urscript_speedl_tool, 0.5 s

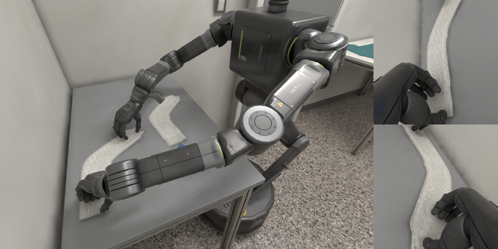R -229 504 583, -7 100 2, -68 -4 -73, 41, tips 14 19 124, 21 75 125, 4 75 125, -13 76 121, -28 78 110. L -249 504 283, -33 92 -19, 66 8 -75, 31, tips 14 -24 124, 21 -70 125, 4 -70 125, -12 -70 122, -27 -72 109. Base. Camera 707, 0 62 78, 100 0 0

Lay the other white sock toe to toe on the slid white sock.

speedl(in_tool([-0.002, 0.001, -0.002, 0.00, 0.00, 0.00]), a=5) # right
rq_move(169) # right
set_thumb([-0.001, 0.010, 0.001]) # right
set_index([0.000, -0.011, 0.000]) # right
set_middle([0.000, -0.010, 0.000]) # right
set_ring([0.000, -0.010, 0.000]) # right
set_little([0.000, -0.008, 0.000]) # right
speedl(in_tool([-0.001, -0.001, 0.001, 0.00, 0.00, 0.00]), a=5) # left
rq_move(196) # left
set_thumb([0.000, -0.011, 0.001]) # left
set_index([0.000, 0.010, 0.000]) # left
set_middle([0.000, 0.008, 0.000]) # left
set_ring([0.000, 0.012, 0.000]) # left
set_little([0.000, 0.010, 0.000]) # left
set_base([0.000, 0.000, 0.000])
